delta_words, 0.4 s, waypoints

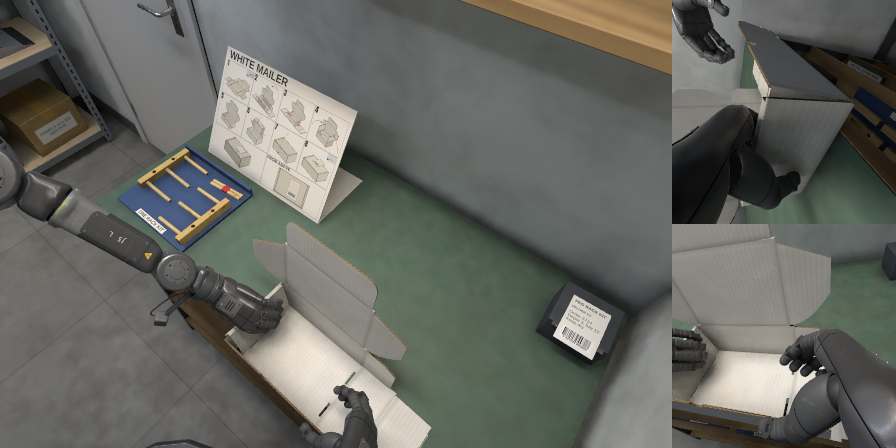R -18 754 163, -52 68 51, 71 2 70, 64, tips 15 7 125, 21 87 125, 4 87 125, -12 88 122, -28 89 109. L -143 820 369, 44 81 39, -67 0 74, 14, tips 16 -31 123, 21 -62 125, 4 -59 125, -12 -57 122, -28 -58 109. Base. Camera 862, 0 81 59, 100 0 0

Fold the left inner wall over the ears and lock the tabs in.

R right 0 open 1t500500500m500501500r500500500l500500500 L left 1 up 1 close 14t501478492i500511496m501510496r500500500l500500500 B500500500
